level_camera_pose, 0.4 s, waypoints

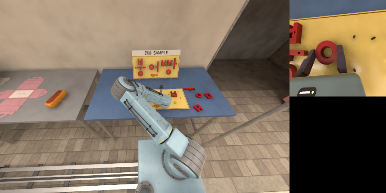R 111 676 540, -15 64 75, 98 0 20, 55. Camera 1515, 0 78 62, 100 0 0
R528669385485564575598500520055

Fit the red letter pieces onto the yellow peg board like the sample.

R528670385485564575598500520045
